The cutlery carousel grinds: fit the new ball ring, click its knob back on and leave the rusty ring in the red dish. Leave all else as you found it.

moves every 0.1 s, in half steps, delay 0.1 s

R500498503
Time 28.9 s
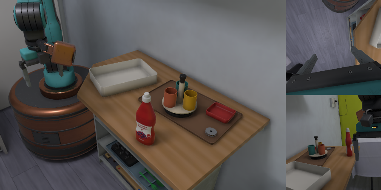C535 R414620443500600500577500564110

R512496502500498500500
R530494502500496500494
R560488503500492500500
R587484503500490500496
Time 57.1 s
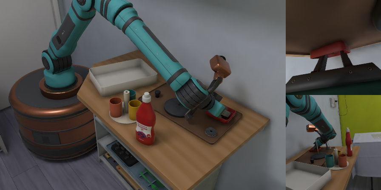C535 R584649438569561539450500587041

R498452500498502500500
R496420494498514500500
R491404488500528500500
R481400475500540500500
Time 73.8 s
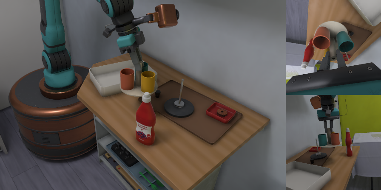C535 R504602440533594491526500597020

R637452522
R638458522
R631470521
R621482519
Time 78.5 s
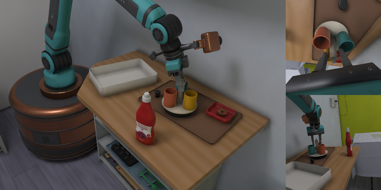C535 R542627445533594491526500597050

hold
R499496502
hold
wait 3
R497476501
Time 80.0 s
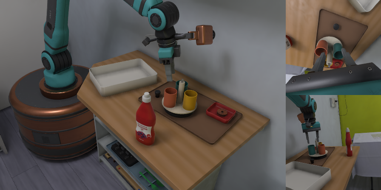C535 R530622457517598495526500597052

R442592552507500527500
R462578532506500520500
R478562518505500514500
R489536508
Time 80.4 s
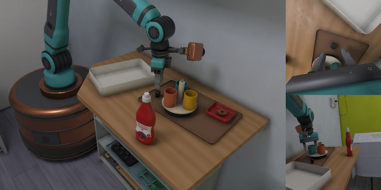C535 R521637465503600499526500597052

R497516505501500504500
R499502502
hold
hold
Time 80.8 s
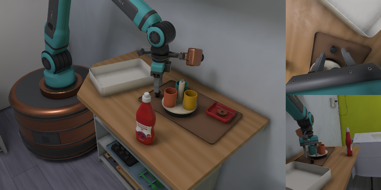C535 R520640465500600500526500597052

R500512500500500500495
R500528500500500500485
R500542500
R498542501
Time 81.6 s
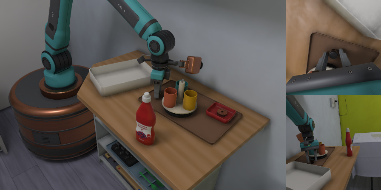C535 R520649465500600500526500597037

hold
hold
R498496501500500500463
hold
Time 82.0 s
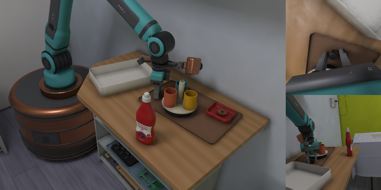C535 R520650465500600500526500597035

hold
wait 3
R500476500
R499450498
R505414495
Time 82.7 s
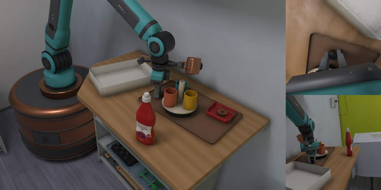C535 R520650465500600500526500597024

R511390487
R526376474
R539374461
R556382446
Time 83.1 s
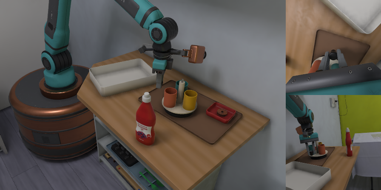C535 R522634464500600500526500597024

R567394434
R574412428
R570434429
R557466443
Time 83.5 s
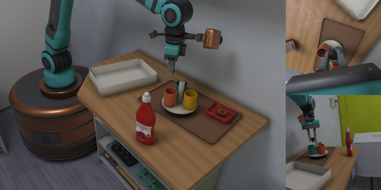C535 R532616454500600500526500597024

R539492460
R521506478
hold
hold
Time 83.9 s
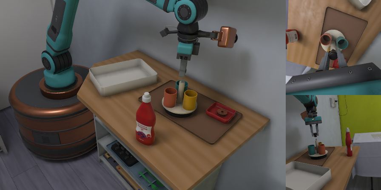C535 R541613446500600500526500597024

hold
hold
R496504501
R496510501
R496514501
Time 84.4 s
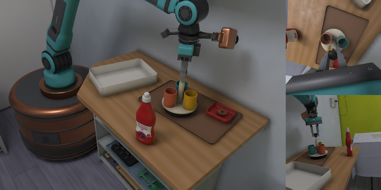C535 R541613445500600500526500597024

R498516501
R498518501
R499522502
R496524501
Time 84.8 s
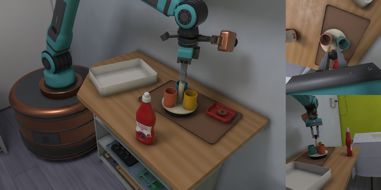C535 R541616446500600500526500597024

R498522501
R496516501
hold
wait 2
R496504501
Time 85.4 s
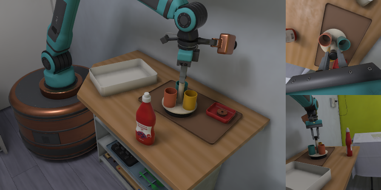C535 R541618446500600500526500597024

R496494501
R496492501
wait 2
R496494501500500500538
hold
R496480501
R498460501
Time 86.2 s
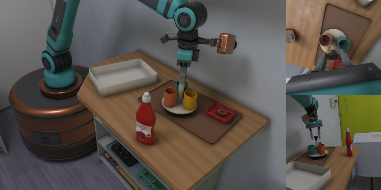C535 R541618446500600500526500597052

R496432499
R491414496500500500513
R476412488
R463422477500500500505
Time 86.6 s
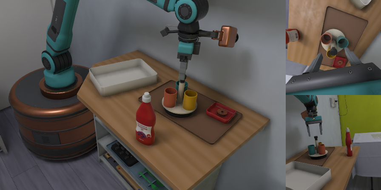C535 R540610445500600500526500597075

R458442474
R461460477
R476476488
R486486493
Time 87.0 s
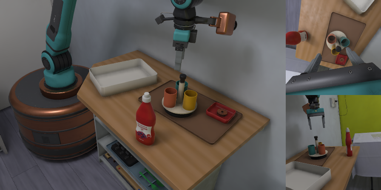C535 R535599442500600500526500597080

hold
hold
hold
hold
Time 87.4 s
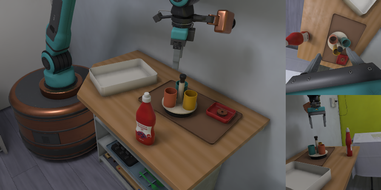C535 R533598441500600500526500597080

hold
hold
hold
hold
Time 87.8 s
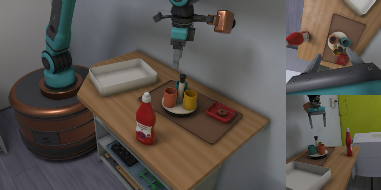C535 R533598441500600500526500597080

hold
hold
hold
hold
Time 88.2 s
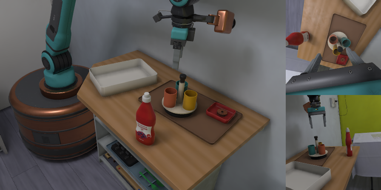C535 R533598441500600500526500597080

done
